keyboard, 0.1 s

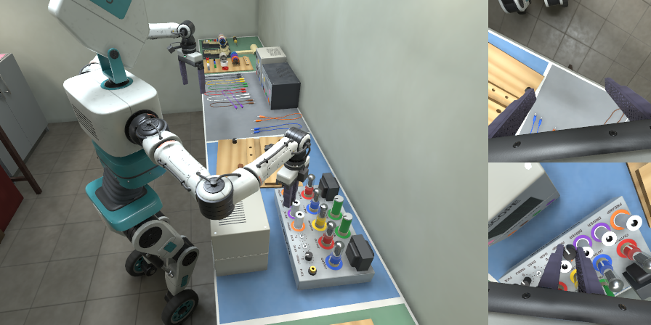R 146 758 696, 1 100 1, 60 -1 80, 23. L -249 633 1326, 0 100 0, -69 0 72, 128. Base. Camera 916, -1 64 77, 100 1 0

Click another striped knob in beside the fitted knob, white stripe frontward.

R> d8 r1 s21 x23
